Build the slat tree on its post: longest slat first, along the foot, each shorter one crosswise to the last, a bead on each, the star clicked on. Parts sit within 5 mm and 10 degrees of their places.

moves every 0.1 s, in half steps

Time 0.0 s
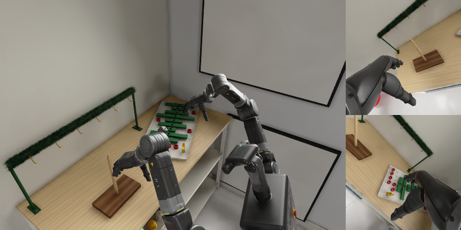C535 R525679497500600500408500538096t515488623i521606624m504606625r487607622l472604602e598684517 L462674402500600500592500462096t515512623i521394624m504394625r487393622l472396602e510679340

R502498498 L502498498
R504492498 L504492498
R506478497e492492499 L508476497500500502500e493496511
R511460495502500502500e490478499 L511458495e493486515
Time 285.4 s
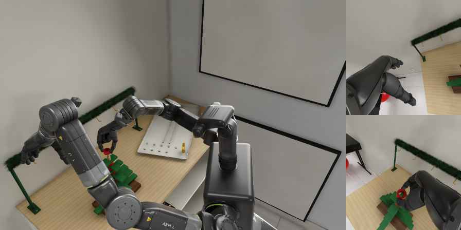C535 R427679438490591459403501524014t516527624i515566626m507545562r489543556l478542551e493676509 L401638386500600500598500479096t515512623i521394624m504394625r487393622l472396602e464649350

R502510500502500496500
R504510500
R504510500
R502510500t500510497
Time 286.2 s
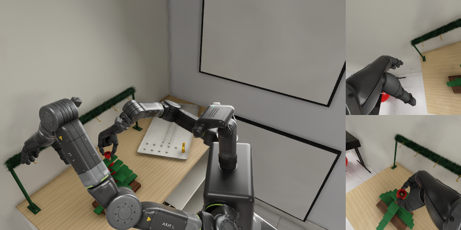C535 R427684438491591459403502524014t515527624i515566626m507545562r489543556l478542551e493678510 L401638386500600500598500479096t515512623i521394624m504394625r487393622l472396602e464649350

R502510500
R502510500
R502510500
hold
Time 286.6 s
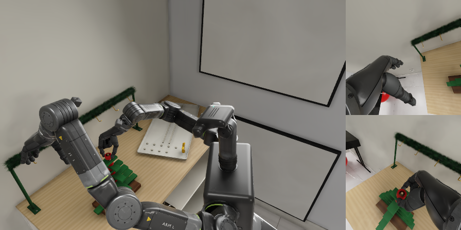C535 R427686439491591459403502524014t515527624i515566626m507545562r489543556l478542551e494680510 L401638386500600500598500479096t515512623i521394624m504394625r487393622l472396602e464649350

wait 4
R504498500
R506498501
hold
hold
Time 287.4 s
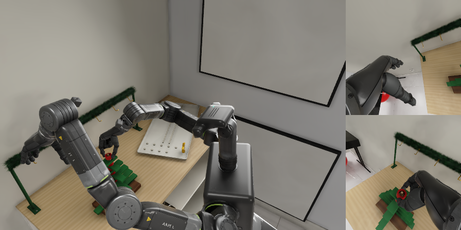C535 R427686439491591459403502525013t515527624i515566626m507545562r489543556l478542551e494680511 L401638386500600500598500479096t515512623i521394624m504394625r487393622l472396602e464649350

hold
R502508500
R502516500t500507499i501491498
R502514500t500502499i500497499
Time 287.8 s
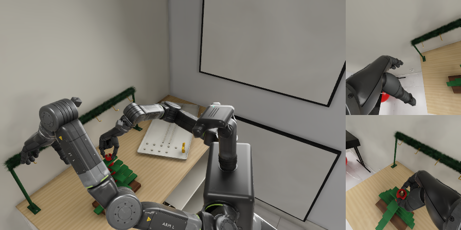C535 R427687439491591460403502524014t515527624i515566626m507545562r489543556l478542551e494681511 L401637386500600500598500479096t515512623i521394624m504394625r487393622l472396602e464649350

Rt500499500i500501500
Rt500499500i500502500
Rt500499500i500502500
Rt500498500i500502500
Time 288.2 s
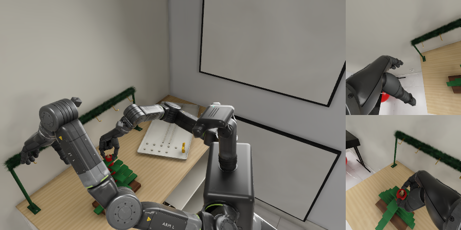C535 R427689439491591459403502524017t515525624i515568626m507545562r489543556l478542551e494681511 L401637386500600500598500479096t515512623i521394624m504394625r487393622l472396602e464649350

Rt500496500i500505500m500500502r500499501l500499501
Rm500499506r500499502l501497503
Rt500498500m500498507r500500505l501497504
Rm500499507r500499504l500500504
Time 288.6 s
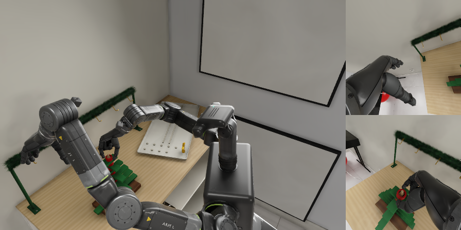C535 R427689439491591459403502524022t515521624i515573626m507544568r490542558l478540553e494681511 L401638386500600500598500479096t515512623i521394624m504394625r487393622l472396602e464649350

Ri500500499m499500506r500499507l500500503
hold
Ri500499500r500499504l501500502
Rm500500501
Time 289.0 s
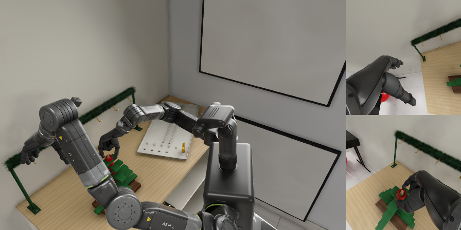C535 R427689439491591459403502524022t515521624i515573625m506543573r490541564l478540556e494681511 L401638386500600500598500479096t515512623i521394624m504394625r487393622l472396602e464649350

Rr500500501l501500502
Rm500500501
R505492507
R508480519l500500501
R517470538
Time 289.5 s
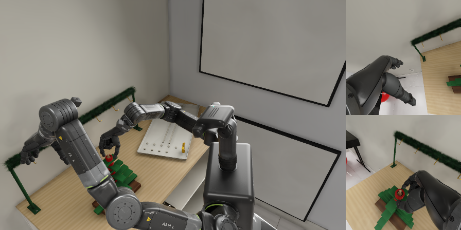C535 R428687440491591459403502524022t515521624i515573626m506543574r490540566l479540558e495681512 L401638386500600500598500479096t515512623i521394624m504394625r487393622l472396602e463649350

R531468555498500500500
R552480571l501499501
R571500579496500502500
R583520580494500501500t500504501i500495500
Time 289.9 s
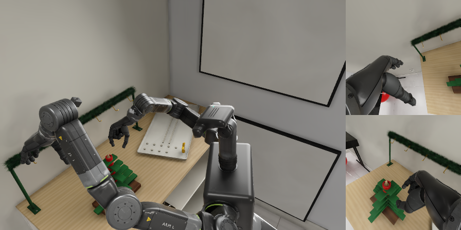C535 R438684454491590458403501524021t515521624i515573626m506543574r490540566l479539560e503682522 L401637386500600500598500479096t515512623i521394624m504394625r487393622l472396602e464649350

R587534578494498501500e601536578
R587540574496498502500t501500500i500498500
R588544571496498500500t501506499i501493499m500500499r500500499l500500499
R588546567496498500500t500502500i500499500m500501500r501500500l500501500
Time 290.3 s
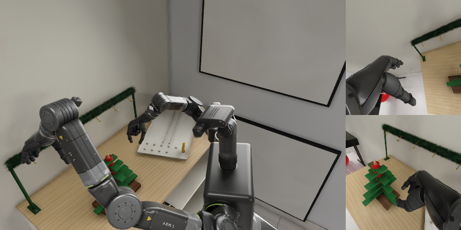C535 R455692469490588454403501524014t515526624i516566625m506543574r490540566l479539559e525689536 L401637386500600500598500479096t515512623i521394624m504394625r487393622l472396602e464649350

R588548569496498500500l500501500
R588548569496498502500m500500501r500500501l500500501
R588548569496498502500t500499500
R588548567496500500500
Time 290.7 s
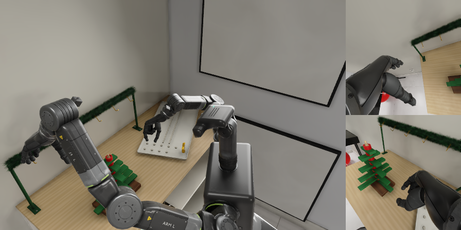C535 R472702482489587452403501523015t515526625i515568626m506543574r490540566l479539560e556691543 L401637387500600500598500479096t515512623i521394624m504394625r487393622l472396602e464649350

R586548564496500500500
R586550564496500502500e679442458
R586550564496498502500
R588550567494500501500
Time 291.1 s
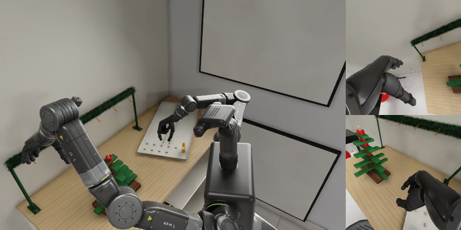C535 R486711493489586450403500522015t515526625i515568626m506543574r490540566l479539560e590681536 L401637386500600500598500479096t515512623i521394624m504394625r487393622l472396602e464649350

R588554567
R586556564496500502500
R583560562496498502500
R577562557496498502500e563524450
